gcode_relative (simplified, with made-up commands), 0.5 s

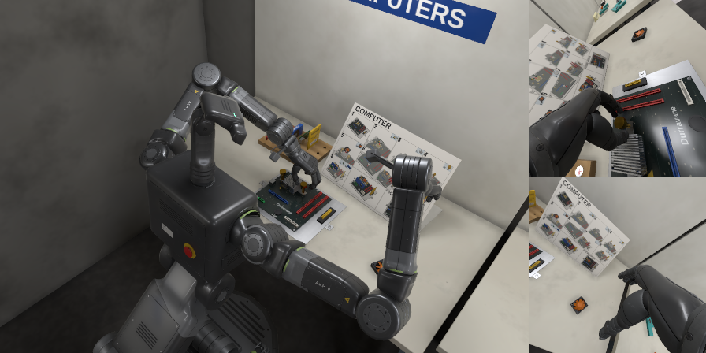R 341 -444 334, 0 0 -100, 100 0 0, 96, tips 15 -12 123, 21 106 124, 4 106 125, -13 107 122, -28 104 102. L 440 -48 67, 0 0 -100, -37 93 0, 33, tips 15 -23 124, 23 -71 125, 7 -71 125, -10 -40 66, -22 -39 59. Base. Camera -424 -666 1110, 53 49 -69, 69 -72 1

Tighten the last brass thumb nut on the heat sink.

T1 G91 G1 X-0.2 Y0.3 Z0.2
T2 G91 G1 X-0.8 Y0.2 Z-0.5 A0.3 B0.0 C38.0 S33.2
